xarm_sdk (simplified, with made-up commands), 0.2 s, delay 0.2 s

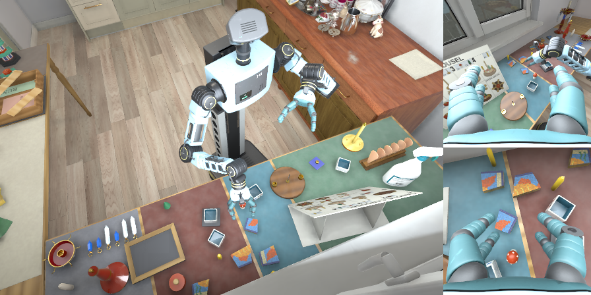R 525 -372 126, 52 -26 -81, -46 -89 -1, 66, tips 19 -42 131, 19 40 132, -19 40 132, -19 -40 132. L 437 -31 404, 48 -77 -42, -86 -51 -5, 112, tips 19 66 131, 19 -66 131, -19 -66 131, -19 66 131. Base. Camera 818 -600 1233, -47 27 -84, 58 81 -7
right.set_servo_cartesian([525.2, -372.1, 126.2, -179.5, -35.4, -27.8])
right.set_gripper_position(503)
right.move_thumb(18.6, -42.2, 131.4)
right.move_index(18.6, 40.1, 131.8)
right.move_middle(-18.6, 39.9, 131.8)
right.move_ring(-18.6, -40.0, 131.8)
left.set_servo_cartesian([437.1, -30.5, 404.3, -173.4, -64.7, -65.5])
left.set_gripper_position(850)
left.move_thumb(18.6, 66.1, 131.0)
left.move_index(18.6, -66.2, 131.0)
left.move_middle(-18.6, -66.2, 131.0)
left.move_ring(-18.6, 66.2, 131.0)
base.move(0.0, 0.0, 0.0)

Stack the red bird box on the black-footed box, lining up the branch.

right.set_servo_cartesian([521.0, -446.3, 108.3, -179.8, -40.6, -46.8])
right.set_gripper_position(570)
right.move_thumb(18.6, -45.5, 130.8)
right.move_index(18.6, 45.9, 130.7)
right.move_middle(-18.6, 45.7, 130.9)
right.move_ring(-18.6, -45.9, 130.6)
left.set_servo_cartesian([437.1, -30.6, 404.3, -173.3, -64.7, -65.6])
